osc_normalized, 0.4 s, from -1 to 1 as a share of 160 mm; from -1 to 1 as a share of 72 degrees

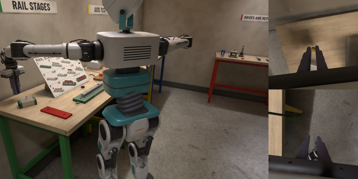R 405 -414 122, 0 0 -100, -77 -64 0, 22. L 460 596 64, 0 0 -100, 62 -78 0, 15. Base. Camera -895 511 588, 79 -48 -38, -50 -86 5

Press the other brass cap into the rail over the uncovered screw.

[0.000, 0.000, 0.000, 0.000, 0.000, 0.000, 0.65, -0.166, -0.372, 0.230, 0.000, 0.000, 0.000, 1.00, 0.000, 0.000, 0.000]
